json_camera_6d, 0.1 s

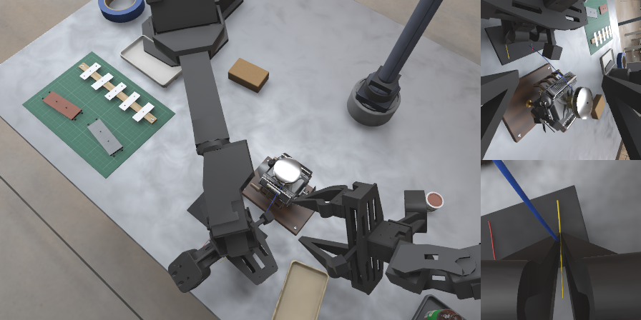R 9 149 643, 11 34 93, 59 73 -33, 1. L 94 88 522, -69 -16 71, -21 -89 -40, 66. Camera 660, -1 -44 -90
{"right": {"position": [0.009, 0.149, 0.643], "rotation": [0.798, -0.591, 0.123, 0.593, 0.732, -0.334], "gripper": 0.001}, "left": {"position": [0.094, 0.088, 0.522], "rotation": [-0.692, 0.425, -0.583, -0.209, -0.891, -0.402], "gripper": 0.066}}

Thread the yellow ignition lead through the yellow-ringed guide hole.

{"right": {"position": [0.005, 0.145, 0.641], "rotation": [0.763, -0.637, 0.105, 0.624, 0.686, -0.374], "gripper": 0.000}, "left": {"position": [0.094, 0.088, 0.522], "rotation": [-0.693, 0.425, -0.582, -0.209, -0.891, -0.402], "gripper": 0.066}}
